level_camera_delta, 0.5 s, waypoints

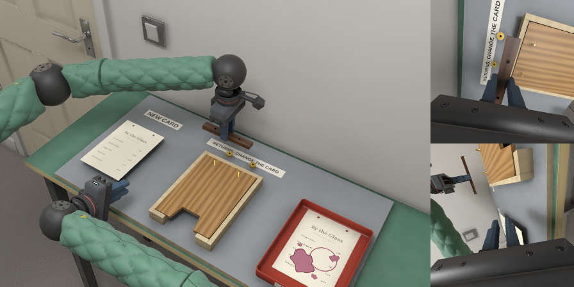R -233 920 788, 51 37 78, -20 93 -31, 13. L 37 896 969, 0 100 0, -54 0 -84, 21. Base. Camera 1026, 0 69 72, 100 0 0

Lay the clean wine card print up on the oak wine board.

R392516565512500492500 L499499501500500500480 B500500500
